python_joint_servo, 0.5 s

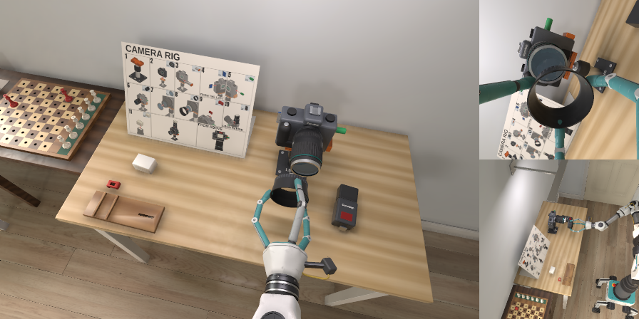R joints 110 85 -132 124 -26 -41 -55, 677 -367 192, 97 1 -22, -22 20 -96, 79, tips 0 -43 198, 41 25 199, -40 24 199. Torso joints 243. Base. Camera 391 -295 767, 52 9 -85, 21 -98 2
arm.servo_j([1.924, 1.477, -2.308, 2.157, -0.461, -0.719, -0.960])
arm.gripper.move(0.079)
arm.move_thumb(0.000, -0.043, 0.198)
arm.move_index(0.041, 0.025, 0.199)
arm.move_middle(-0.040, 0.024, 0.199)
torso.move(0.243)
base.move(0.000, 0.000, 0.000)

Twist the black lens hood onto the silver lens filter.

arm.servo_j([1.859, 1.484, -2.219, 2.018, -0.669, -0.615, -0.856])
arm.gripper.move(0.064)
arm.move_thumb(0.000, -0.014, 0.192)
arm.move_index(-0.001, 0.002, 0.187)
arm.move_middle(0.002, 0.002, 0.187)
base.move(0.000, 0.000, -0.001)
